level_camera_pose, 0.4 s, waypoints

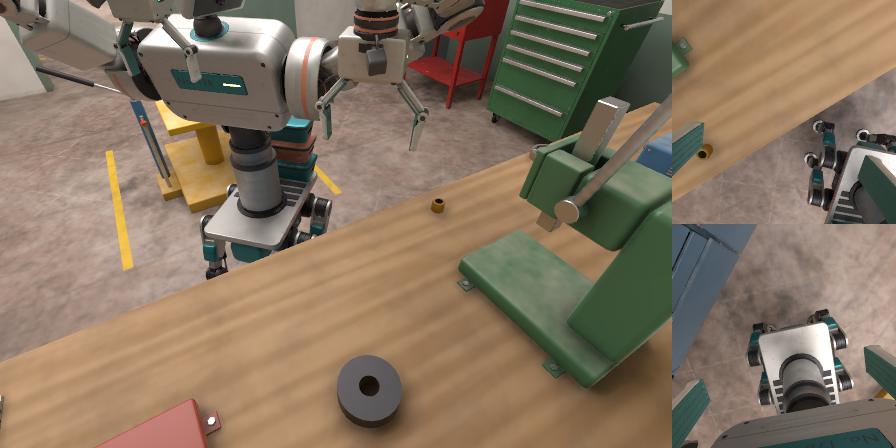R -378 282 784, 0 100 0, -96 0 27, 144. L 55 321 562, 0 100 0, -96 0 27, 144. Camera 1441, -1 68 73, 100 1 0
R406571446500600500404500527144 L514580391500600500404500527144

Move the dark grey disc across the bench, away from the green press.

L515583386498600495404500528144
